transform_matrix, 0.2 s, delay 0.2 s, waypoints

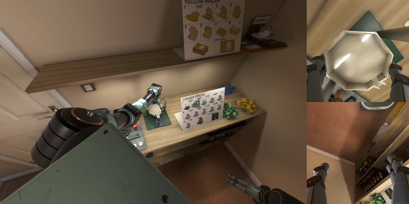R 420 -270 1036, 25 0 -97, 0 100 0, 126, tips 0 -75 146, 12 74 147, -12 74 147. L 567 428 963, 0 0 -100, 19 -98 0, 126, tips 0 74 146, 12 -72 146, -12 -72 147. Base. Head 41 48. Camera 113 53 1705, 50 44 -74, 66 -75 0
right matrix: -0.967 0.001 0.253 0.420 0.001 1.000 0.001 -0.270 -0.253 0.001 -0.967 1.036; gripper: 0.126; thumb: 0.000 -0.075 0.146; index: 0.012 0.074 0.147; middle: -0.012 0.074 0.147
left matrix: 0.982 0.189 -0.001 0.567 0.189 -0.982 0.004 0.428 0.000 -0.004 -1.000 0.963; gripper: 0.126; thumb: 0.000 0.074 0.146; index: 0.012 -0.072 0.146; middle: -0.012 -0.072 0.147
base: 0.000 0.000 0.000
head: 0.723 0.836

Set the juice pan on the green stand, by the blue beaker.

right matrix: -0.967 0.001 0.253 0.421 0.001 1.000 0.001 -0.270 -0.253 0.002 -0.967 1.036
left matrix: 0.982 0.189 -0.001 0.566 0.189 -0.982 0.003 0.428 0.000 -0.003 -1.000 0.957; gripper: 0.113; thumb: 0.000 0.047 0.152; index: 0.012 -0.053 0.152; middle: -0.012 -0.053 0.152
base: 0.000 0.000 -0.001
head: 0.721 0.837
